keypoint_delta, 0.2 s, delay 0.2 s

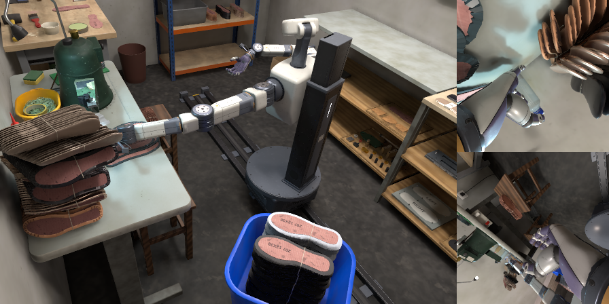R 68 964 1920, -64 -31 -71, -30 94 -15, 47, tips 15 16 124, 21 78 125, 4 78 125, -13 78 122, -28 80 110. L -538 839 993, -69 -63 -35, 55 -77 30, 96, tips 14 -7 124, 27 -143 97, 4 -153 102, -13 -55 121, -27 -57 109. Base. Camera 1706, 4 65 76, 100 -6 0

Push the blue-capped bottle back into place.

R500500500499504499501496501t500500500i500500500r500500500l500500500 L498499504t500500500i500499500m500501500r500500500l500500500 B500500500
